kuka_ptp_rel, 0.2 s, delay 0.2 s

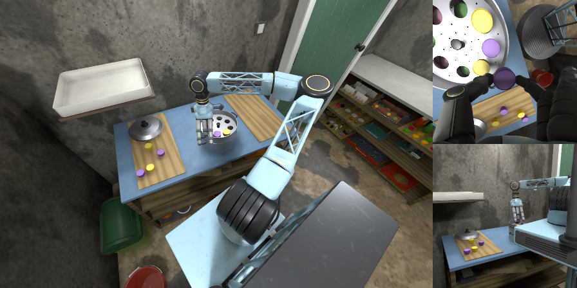R joints 78 78 90 119 -72 90 -101, 540 -191 218, -15 3 -99, -77 62 14, 42, tips 0 -35 176, 30 117 164, 0 31 178, -30 111 168. Torso joints 552. Camera -1 157 926, 48 -37 -80, -61 -79 0

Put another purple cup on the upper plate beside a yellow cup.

PTP_REL {A1 2.61, A2 0.73, A3 -0.21, A4 -2.67, A5 -1.95, A6 1.52, A7 -9.62}
GRIP(27.6)
SET_torso({t1 1.1})
